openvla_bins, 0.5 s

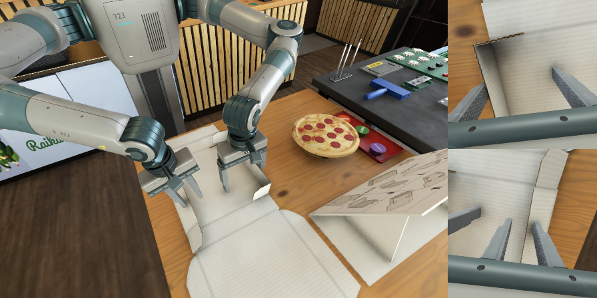R -93 138 607, 24 61 76, -86 50 -13, 40. L 60 96 674, 8 68 72, -89 37 -26, 109. Base. Camera 571, -6 -69 -72

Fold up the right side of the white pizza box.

130 133 134 129 127 129 80 128 127 128 128 128 128 220 128 128 128
